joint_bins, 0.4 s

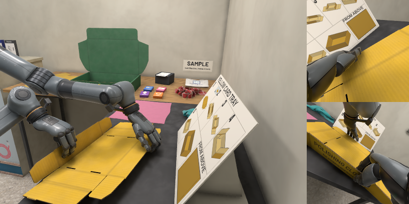R joints 13 10 -56 109 -30 -98 77, 476 -10 39, 17 -4 -98, 91 -38 17, 0, tips 16 39 123, 24 53 124, 6 53 124, -13 52 121. L joints 52 10 -32 54 39 -60 11, 719 22 12, -14 -10 -99, -91 41 8, 0, tips 67 -95 79, 27 -81 105, 6 -85 111, -16 -79 106. Torso joints 632. Base. Camera 721 -630 444, 7 93 -35, 100 -7 1

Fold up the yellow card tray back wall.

129 127 128 126 129 126 126 0 128 128 128 128 128 128 128 128 128 128 128 128 128 128 128 128 128 128 128 0 128 128 128 128 129 127 128 128 128 128 128 128 128 128 128 128
